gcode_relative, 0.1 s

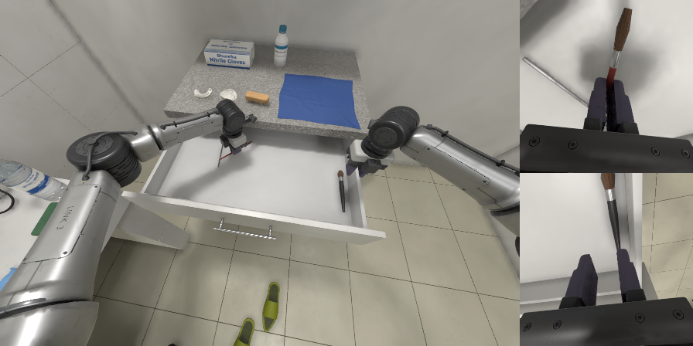R 552 -228 152, 0 0 -100, 2 -100 0, 27. L 634 183 56, 1 2 -100, -68 -73 -3, 6. Camera 226 11 603, 50 9 -86, 18 -98 0

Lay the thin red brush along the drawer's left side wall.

T2 G91 G1 X-7.7 Y17.4 Z1.7 A1.1 B-0.6 C4.0 S0.0
